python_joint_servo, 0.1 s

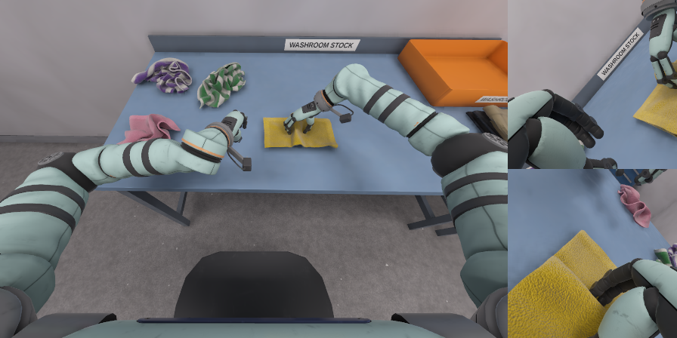R joints 72 49 -56 72 130 -79 -40, 584 -152 816, 0 1 -100, 1 100 1, 41, tips 12 10 104, 17 65 105, 3 64 105. L joints 64 43 -57 130 42 -102 104, 503 36 905, 41 -12 -91, -87 24 -42, 23, tips 13 -21 104, 18 -57 105, 3 -56 105. Torso joints 176. Base. Head 0 49. Camera 177 0 1274, 48 0 -87, 0 -100 0
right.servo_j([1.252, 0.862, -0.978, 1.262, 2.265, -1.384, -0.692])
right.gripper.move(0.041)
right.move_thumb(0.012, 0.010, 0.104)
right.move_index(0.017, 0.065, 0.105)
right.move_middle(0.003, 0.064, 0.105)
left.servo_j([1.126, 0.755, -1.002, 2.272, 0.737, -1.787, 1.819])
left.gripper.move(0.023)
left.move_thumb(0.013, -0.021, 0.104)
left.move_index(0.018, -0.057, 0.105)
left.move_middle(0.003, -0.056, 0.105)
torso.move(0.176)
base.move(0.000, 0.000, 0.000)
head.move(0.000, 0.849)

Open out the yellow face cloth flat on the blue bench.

right.servo_j([1.248, 0.858, -0.980, 1.255, 2.261, -1.383, -0.697])
right.gripper.move(0.023)
right.move_thumb(0.013, 0.015, 0.105)
right.move_index(0.017, 0.060, 0.105)
right.move_middle(0.003, 0.060, 0.106)
left.servo_j([1.127, 0.755, -1.002, 2.270, 0.737, -1.786, 1.819])
left.move_thumb(0.012, -0.021, 0.104)
left.move_middle(0.003, -0.057, 0.105)
